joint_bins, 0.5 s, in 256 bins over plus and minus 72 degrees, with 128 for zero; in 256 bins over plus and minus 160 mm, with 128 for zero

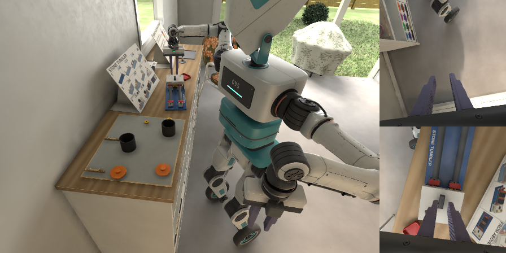R joints 73 128 -75 107 -80 89 -89, 160 -619 129, 0 -1 -100, 94 -35 0, 22. L joints 98 88 -79 115 -81 108 -96, 340 430 178, 0 0 -100, -82 58 0, 32. Torso joints 371. Base. Camera 640 590 750, -34 -69 -64, -90 43 2

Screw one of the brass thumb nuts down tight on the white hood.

126 110 140 142 128 134 137 54 128 128 128 128 128 128 128 64 128 128 128 128
